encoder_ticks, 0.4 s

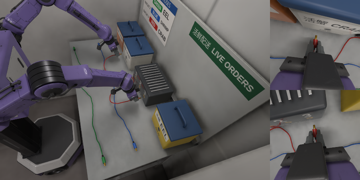R joints 129 4 18 80 -29 -36 44, 666 -158 73, 41 0 -91, 0 -100 0, 15. L joints 132 11 10 85 -24 -29 29, 659 256 70, 42 0 -91, 1 -100 0, 14. Torso joints 650. Base. Camera 428 -590 797, 28 54 -80, 94 -31 12
3511,2089,2257,2956,1718,1642,2551,15,3549,2178,2161,3013,1773,1713,2377,14,650,0,0,2048

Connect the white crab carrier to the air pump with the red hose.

3448,2075,2279,2852,1748,1581,2538,0,3498,2127,2185,2934,1802,1681,2405,0,650,0,0,2048
